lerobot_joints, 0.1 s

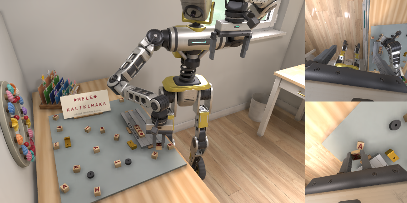R joints 40 45 -46 98 -126 94 47, 460 -265 78, 9 -2 -100, -17 -98 0, 25. L joints 137 0 -113 59 -40 98 -127, 442 -14 475, 0 0 -100, 0 -100 0, 110. Torso joints 484. Base. Camera 1157 -405 766, -83 13 -54, 15 99 0
{"right_j1.pos": 40.4, "right_j2.pos": 45.0, "right_j3.pos": -46.4, "right_j4.pos": 97.9, "right_j5.pos": -125.9, "right_j6.pos": 94.0, "right_j7.pos": 47.1, "right_grip.pos": 23, "left_j1.pos": 136.5, "left_j2.pos": 0.0, "left_j3.pos": -113.3, "left_j4.pos": 59.1, "left_j5.pos": -39.7, "left_j6.pos": 97.9, "left_j7.pos": -127.2, "left_grip.pos": 100, "t1.pos": 484.1, "forward.pos": 0.0, "left.pos": 0.0, "turn_left.pos": 0.0}

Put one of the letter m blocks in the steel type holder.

{"right_j1.pos": 38.9, "right_j2.pos": 51.7, "right_j3.pos": -48.2, "right_j4.pos": 103.3, "right_j5.pos": -120.8, "right_j6.pos": 89.8, "right_j7.pos": 24.7, "right_grip.pos": 1, "left_j1.pos": 136.5, "left_j2.pos": 0.0, "left_j3.pos": -113.3, "left_j4.pos": 59.1, "left_j5.pos": -39.7, "left_j6.pos": 97.9, "left_j7.pos": -127.2, "left_grip.pos": 100, "t1.pos": 484.1, "forward.pos": 0.0, "left.pos": 0.0, "turn_left.pos": 0.0}
